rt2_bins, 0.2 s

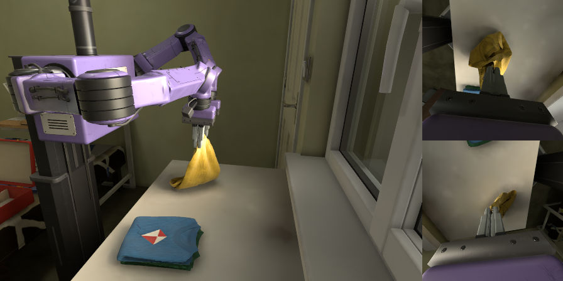R 420 -22 973, -7 8 -99, -100 -5 7, 4. L 414 100 969, -6 -9 -99, 100 5 -7, 3. Base. Camera 614 -786 1258, -18 93 -33, 98 20 1

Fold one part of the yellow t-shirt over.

0 119 128 145 128 127 128 253 119 128 146 127 126 128 255 128 128 128
